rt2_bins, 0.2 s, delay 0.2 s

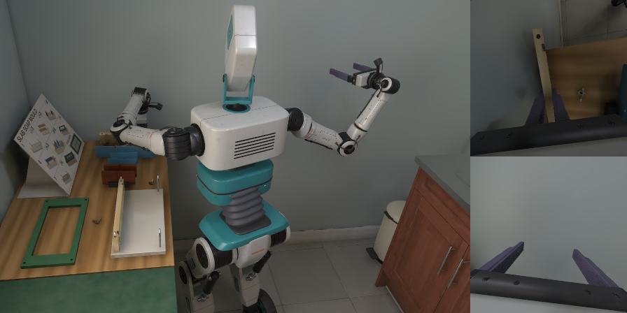R 175 -628 450, 100 -3 -7, -3 -100 7, 128. L 658 154 37, 26 -9 -96, -91 30 -28, 18. Base. Camera -1021 718 1004, 71 -47 -52, -52 -85 7

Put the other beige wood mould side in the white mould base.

0 128 128 128 128 128 128 0 123 128 151 128 128 128 255 128 128 128
